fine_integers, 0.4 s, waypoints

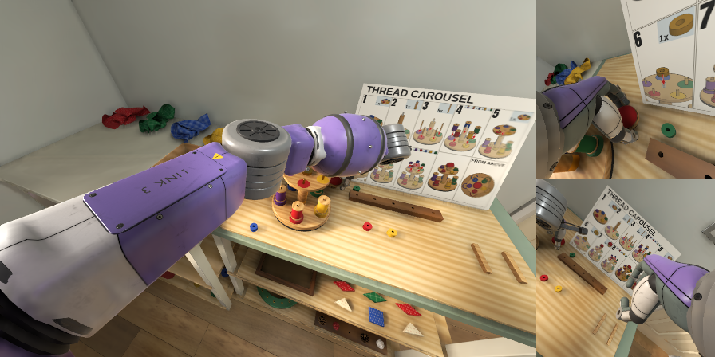R 534 -345 231, 0 0 -100, 99 17 0, 12, tips 17 28 106, 18 66 108, 6 43 74, -10 40 66. L 657 -35 38, 0 0 -100, -71 -71 0, 56, tips 15 -11 124, 24 -82 125, 6 -83 125, -10 -40 66. Base. Head 20 43. Camera 191 28 436, 69 24 -68, 33 -94 0
53373,-34504,23137,-20231,-24004,52,1229,1698,2751,10634,1766,6633,10783,590,4328,7407,-974,3992,6583,65740,-3535,3821,-29004,11975,-59,5621,1523,-1110,12423,2380,-8203,12544,594,-8261,12516,-1002,-4025,6602,0,0,0,3415,7543

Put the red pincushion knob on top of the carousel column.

53374,-34491,23138,-20233,-24007,49,1243,1692,2734,10635,1687,6639,10768,588,4337,7427,-976,3992,6593,65701,-3520,3744,-28996,11982,-73,4860,1523,-1710,12423,2380,-7703,12544,594,-7761,12516,-976,-4028,6646,1,-16,0,3407,7537
